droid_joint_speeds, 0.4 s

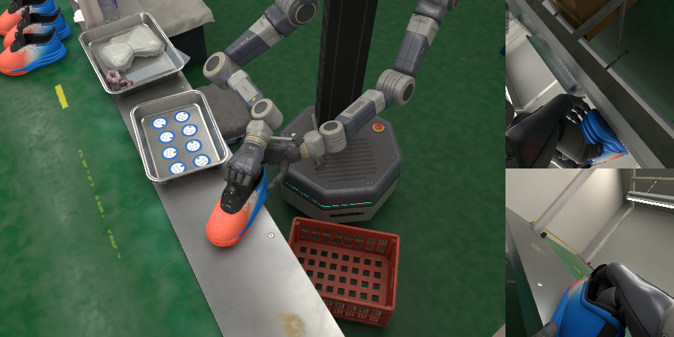R joints 70 55 -80 96 -9 -51 62, 620 -417 820, 58 -31 -75, 69 -30 66, 16, tips 16 23 124, 16 66 124, 6 43 70, -10 40 62, -21 40 55. L joints -40 52 -12 41 80 -27 -164, 548 -370 790, 80 -60 -7, 60 79 12, 58, tips 15 -12 124, 21 -87 125, 4 -83 126, -13 -78 121, -28 -80 109. Torso joints 386. Camera 1332 -404 1862, -61 2 -79, 8 100 -4

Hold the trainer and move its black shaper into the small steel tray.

[0.09, -0.11, 0.00, -0.04, -0.22, 0.31, 0.09, 0.82, -0.003, -0.026, 0.005, -0.005, 0.028, 0.006, 0.000, 0.000, -0.007, 0.001, 0.001, -0.007, -0.002, 0.002, -0.007, 0.00, 0.00, 0.00, 0.00, 0.00, 0.00, 0.00, 0.55, 0.000, 0.000, 0.000, 0.000, 0.000, 0.000, 0.000, 0.000, 0.000, 0.000, 0.000, 0.000, 0.000, 0.000, 0.000, 0.000]
